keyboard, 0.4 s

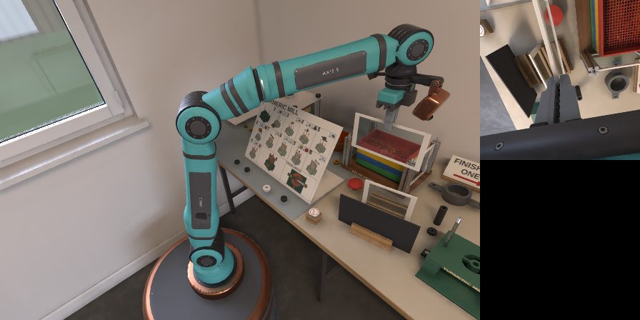R 374 452 674, -1 100 -1, 78 1 63, 3. Base. Camera 754, -9 60 79, 99 15 0

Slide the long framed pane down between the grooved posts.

> d18 f4 w61 e2
